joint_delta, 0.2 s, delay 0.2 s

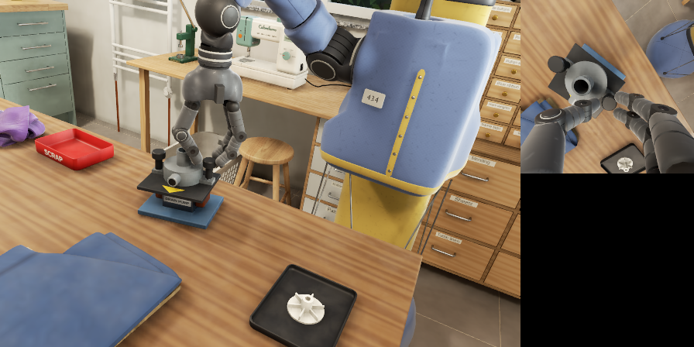R joints 139 30 -132 111 -64 34 18, 714 -191 943, 0 -1 -100, -82 57 -1, 23, tips 0 -24 177, 15 22 178, -15 22 178. Torso joints 460. Camera 1272 257 1285, -77 -45 -46, -55 83 11

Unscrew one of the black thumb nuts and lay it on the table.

R486507514502489488499501t500500500i500500500m500501500
